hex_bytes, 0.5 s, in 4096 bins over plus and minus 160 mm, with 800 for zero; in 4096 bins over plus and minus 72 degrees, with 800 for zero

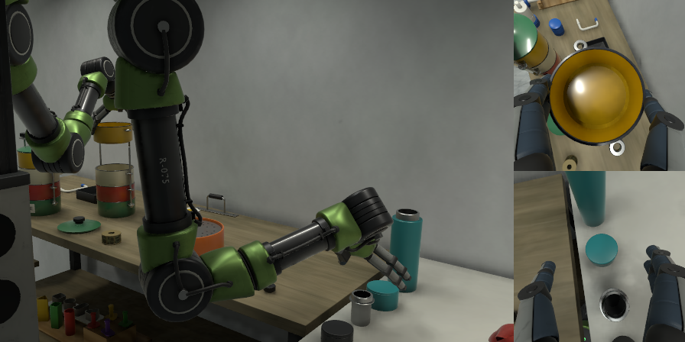R 247 429 1048, 47 74 48, 72 0 -70, 126, tips 0 -75 146, 12 74 147, -12 74 147. L -459 230 1722, -27 82 51, 88 0 47, 122, tips 0 68 146, 12 -71 147, -12 -71 147. Base. Camera 1322, 0 21 98, 100 -2 0

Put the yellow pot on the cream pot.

8008008008008008000008008008008008008008008008006E5805978800800800273800800800800800800800800800800800800
